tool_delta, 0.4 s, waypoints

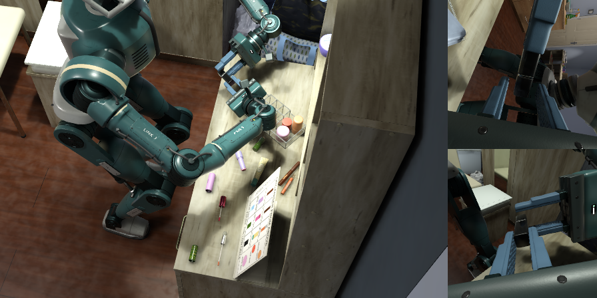R 37 1593 1196, -46 32 83, 74 -38 55, 19. L 11 1609 1253, -73 37 -57, -48 -87 5, 38. Base. Camera 1722, 1 86 52, 100 -1 0

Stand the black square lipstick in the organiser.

R516513480509478502481 L500499461 B500500500
